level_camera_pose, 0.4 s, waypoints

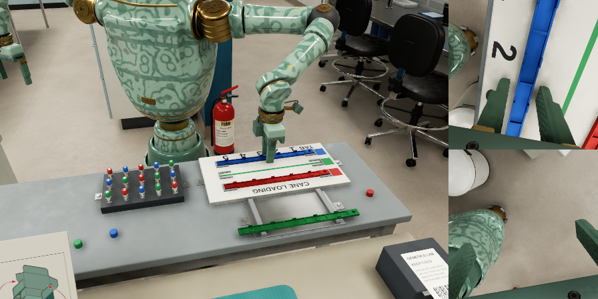R -734 492 1138, 0 100 0, -92 0 40, 110. L 125 583 804, 1 100 1, 21 1 -98, 30. Base. Camera 1457, 0 57 82, 100 0 0
R316623534500600500408500540110 L531646451501600501521501402030 B500500500

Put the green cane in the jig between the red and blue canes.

L532640449
